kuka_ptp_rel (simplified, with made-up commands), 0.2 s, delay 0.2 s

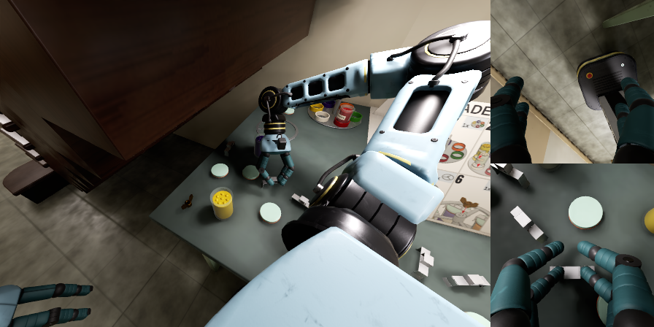R joints 11 120 -28 120 -41 85 141, 255 -347 47, -42 39 -82, 69 72 0, 15, tips 18 -17 130, 19 14 129, -19 18 130, -19 -18 130. L joints 87 58 -78 129 -85 98 -39, 364 179 49, 0 0 -100, -34 -94 0, 112, tips 19 66 131, 19 -66 131, -19 -66 131, -19 66 131. Torso joints 518. Base. Head -47 46. Camera 107 -59 439, 47 -51 -72, -73 -68 0

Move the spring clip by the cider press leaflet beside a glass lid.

R: PTP_REL {A1 -0.14, A2 -0.07, A3 0.13, A4 -0.02, A5 -0.03, A6 -0.05, A7 0.06}
R: GRIP(28.0)
R: SET_middle({middle_x 0.0, middle_y 1.7, middle_z 0.5})
R: SET_ring({ring_x 0.0, ring_y -1.9, ring_z 0.5})
